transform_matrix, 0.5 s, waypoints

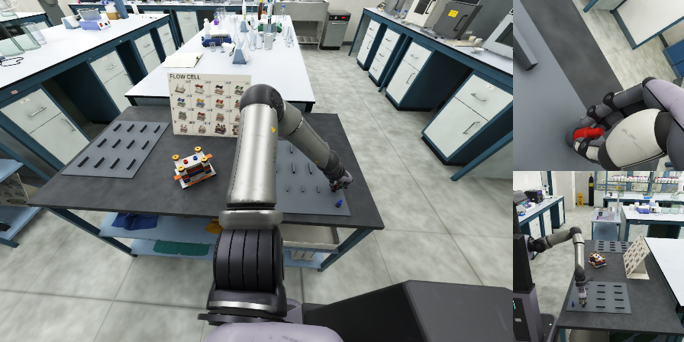R -228 -516 37, -1 0 -100, -97 -26 0, 7, tips 13 27 104, 20 47 105, 5 47 105, -8 34 51. Base. Head -86 49. Camera 54 -81 605, 5 -66 -75, -100 -7 0
matrix: 0.256 -0.967 -0.005 -0.228 -0.967 -0.256 0.001 -0.516 -0.002 0.005 -1.000 0.037; gripper: 0.007; thumb: 0.013 0.027 0.104; index: 0.020 0.047 0.105; middle: 0.005 0.047 0.105; ring: -0.008 0.034 0.051
base: 0.000 0.000 0.000
head: -1.499 0.852

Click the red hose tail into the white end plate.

matrix: 0.256 -0.967 -0.005 -0.222 -0.967 -0.256 0.000 -0.517 -0.002 0.005 -1.000 0.055; gripper: 0.000; thumb: 0.014 0.034 0.102; index: 0.020 0.044 0.104; middle: 0.005 0.043 0.103; ring: -0.008 0.035 0.048
head: -1.498 0.851
